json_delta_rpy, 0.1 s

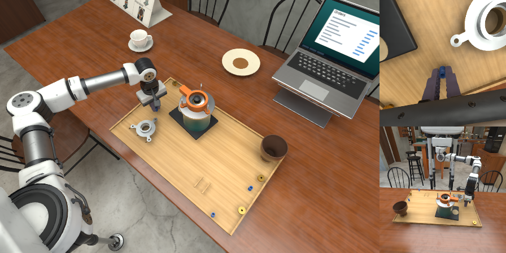R 705 228 765, 0 0 -100, -97 25 0, 12. Base. Camera 385 -250 1537, 38 34 -86, 64 -77 -2

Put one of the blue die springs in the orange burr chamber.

{"arm": {"position": {"x": 0.0, "y": -0.5, "z": 4.4}, "grip": 0.00}}
